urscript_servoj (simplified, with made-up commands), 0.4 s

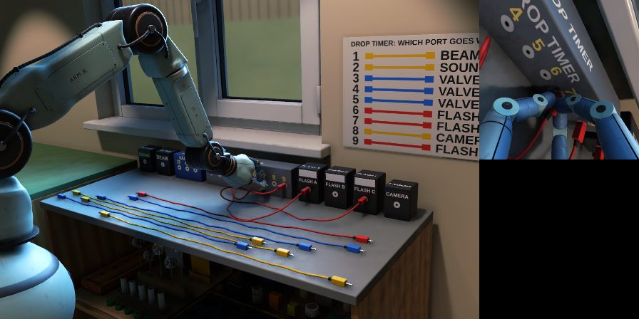R joints 6 48 102 -5 -39 64, 672 -61 52, 86 -4 -51, 21 -88 42, 3, tips 0 -13 145, 2 1 141, -11 7 146. Torso joints 236. Base. Camera -403 -844 484, 76 60 -27, 61 -79 -6
servoj([0.1007, 0.8352, 1.7778, -0.0896, -0.6774, 1.1131])
rq_move(249)
set_thumb([0.000, -0.013, 0.145])
set_index([0.002, 0.001, 0.141])
set_middle([-0.011, 0.007, 0.146])
set_torso([0.236])
set_base([0.000, 0.000, 0.0000])

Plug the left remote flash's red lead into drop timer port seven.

servoj([0.0968, 0.8534, 1.7331, -0.0864, -0.6553, 1.1132])
rq_move(255)
set_thumb([0.000, 0.002, 0.137])
set_index([-0.008, -0.005, 0.133])
set_middle([0.010, -0.005, 0.131])
set_base([0.000, 0.000, 0.0001])
